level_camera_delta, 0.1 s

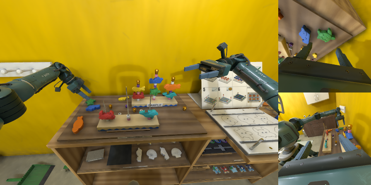R 246 137 404, -97 15 -19, -19 0 98, 91. L -337 331 520, 47 87 16, -33 0 94, 79. Base. Camera 409, 0 52 86, 100 0 0

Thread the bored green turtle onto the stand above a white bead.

R500500500 L499503500500500499500 B500500500
